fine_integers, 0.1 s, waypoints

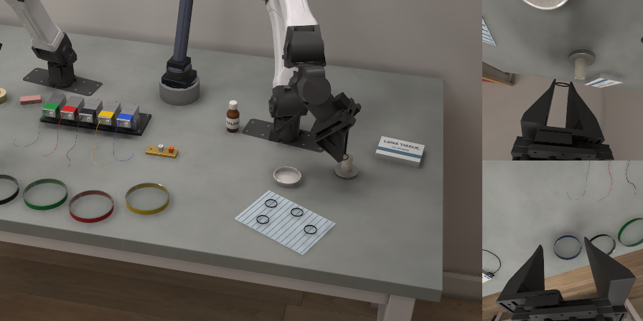R 397 -297 119, -5 3 -100, 3 100 3, 75. L 176 455 69, -3 69 -72, -100 -4 0, 25. Camera 1544 736 1079, -75 -28 -60, -36 93 2
39704,-29713,11867,-422,-30945,-463,7500,17601,45540,6940,-18139,17433,7251,2519

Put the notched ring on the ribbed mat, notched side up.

39705,-29712,11868,-422,-30946,-463,7500,20436,45336,6830,-16928,18333,6663,2376
